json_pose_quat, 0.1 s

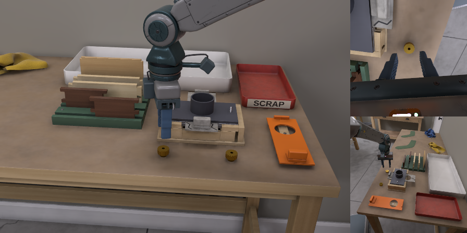R 530 225 73, 0 0 -100, -99 13 0, 42. Camera -186 422 496, 84 -26 -47, -29 -96 2
{"arm": {"position": [0.530, 0.225, 0.073], "rotation": [0.002, -0.661, 0.751, 0.000], "gripper": 0.042}}

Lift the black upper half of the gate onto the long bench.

{"arm": {"position": [0.541, 0.211, 0.122], "rotation": [0.002, -0.575, 0.818, -0.001]}}
